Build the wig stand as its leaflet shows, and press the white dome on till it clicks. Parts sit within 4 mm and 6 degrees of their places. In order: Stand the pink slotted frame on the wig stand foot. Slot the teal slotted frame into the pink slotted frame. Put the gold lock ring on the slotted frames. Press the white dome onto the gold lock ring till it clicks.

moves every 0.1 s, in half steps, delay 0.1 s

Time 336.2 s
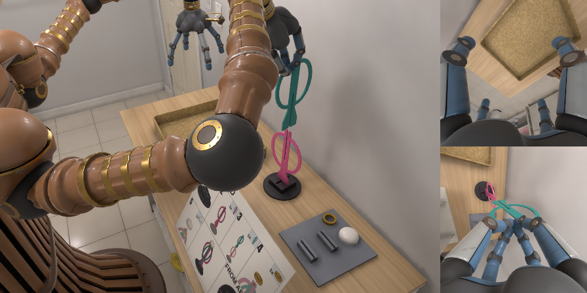C539 R541595451541587527590465475002t500490678i510499678m499512678r489502678e498570335 L472628552500600500546500411195t500610679i610500679m500390679r390500679e371575572

Rt499528479
R496502499500504500500t499528479
R495506496501506498500t499528479
R495510496t499528479
R497512497t499528479e502504501
R498516499t499528479
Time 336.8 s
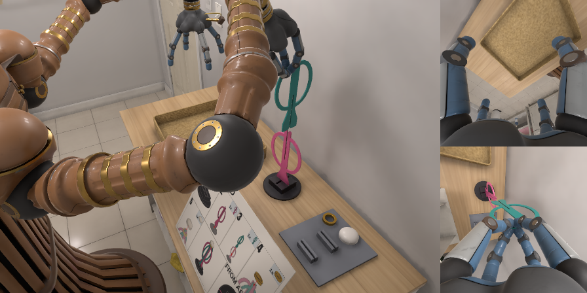C539 R541596451543586526589464473002t500490678i510499678m499512678r489501678e498571335 L472628552500600500546500411195t500610679i610500679m500390679r390500679e371575571

R498520499t499528479
R499534497t499528479
R497550497t499528479
R496562499t498528479r540490467e510532495
R498570499t498528479e509530495
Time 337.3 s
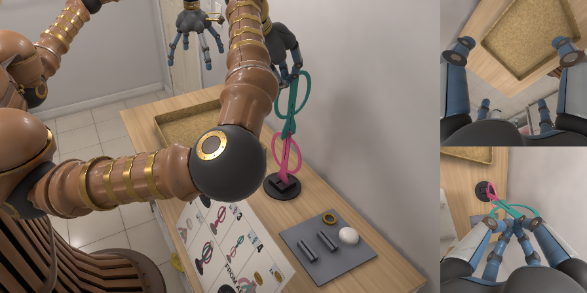C539 R541605451543586526589464473002t500490678i510499678m499512678r489501678e499575333 L472628552500600500546500411195t500610679i610500679m500390679r390500679e371575571

R499576497t498528479
R497576497t498528479
R497574497t498528479e512542498
R499574497t498528479e510538497
R498576499t498528479e510542497
